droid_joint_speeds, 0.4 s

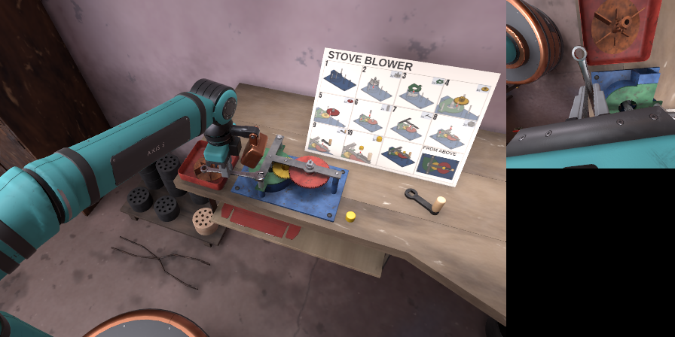R joints -6 -5 111 -1 75 72, 590 56 904, -1 -1 -100, 91 42 -1, 12. Camera 235 -382 1583, 45 44 -77, 63 -78 -7

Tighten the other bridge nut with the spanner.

[-0.01, 0.10, -0.10, -0.01, 0.01, 0.69, 1.00]
